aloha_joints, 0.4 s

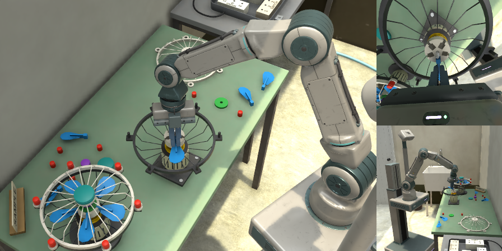R joints -10 25 25 102 4 61 -118, 440 270 174, -23 14 -96, -52 -86 0, 3. Torso joints 481. Base. Camera -208 715 1199, 51 -38 -77, -61 -80 0
[-0.169, 0.444, 0.433, 1.786, 0.071, 1.066, -2.060, 0.03, 0.481, 0.000, 0.000, 0.000]

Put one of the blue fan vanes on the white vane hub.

[-0.171, 0.459, 0.432, 1.798, 0.066, 1.040, -2.060, 0.02, 0.481, 0.000, 0.000, 0.000]
